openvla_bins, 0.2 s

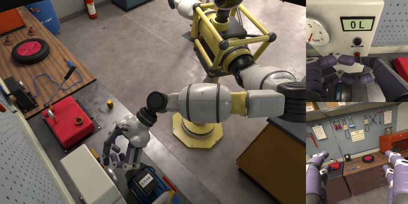R -169 -1087 1475, -84 48 -25, -51 -54 66, 202, tips 29 -117 235, 29 116 235, -29 116 235, -29 -116 235. L -192 255 842, -65 75 15, -62 -62 48, 0, tips 0 0 235, 29 -18 173, -29 -18 173, -29 18 173. Camera 2030, -1 -60 -80

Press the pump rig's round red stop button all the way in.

128 128 128 128 128 128 255 128 128 128 128 128 128 128 128 128 128 128 128 121 133 124 128 128 128 0 128 128 128 128 128 128 128 128 128 128 128 128
